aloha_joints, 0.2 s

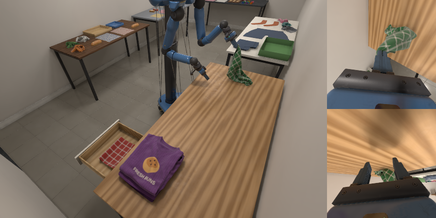R joints 5 -27 118 27 -64 -57, 380 -151 885, 50 37 -78, -69 72 -10, 62. L joints -20 9 131 -13 -100 99, 534 100 1134, 67 -1 -74, -74 7 -67, 2. Torso joints 767. Base. Camera 813 -1556 1798, -41 60 -68, 84 54 -4
[-0.355, 0.160, 2.291, -0.228, -1.740, 1.730, 0.02, 0.092, -0.463, 2.058, 0.479, -1.111, -1.002, 0.66, 0.767, 0.000, 0.000, 0.000]

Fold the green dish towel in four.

[-0.377, 0.163, 2.328, -0.245, -1.735, 1.875, 0.00, 0.107, -0.479, 2.051, 0.508, -1.072, -0.988, 0.67, 0.767, 0.000, 0.000, 0.000]
